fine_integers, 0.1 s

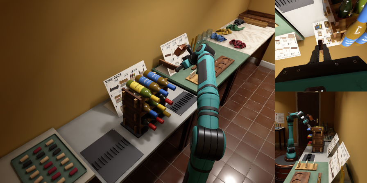R 558 -463 395, 65 5 -76, -8 100 -1, 13. Base. Camera -64 462 1085, 57 -52 -64, -66 -75 1
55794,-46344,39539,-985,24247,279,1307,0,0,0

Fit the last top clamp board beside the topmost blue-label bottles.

56856,-39229,37932,-1001,24206,330,7,-4,-4,-2
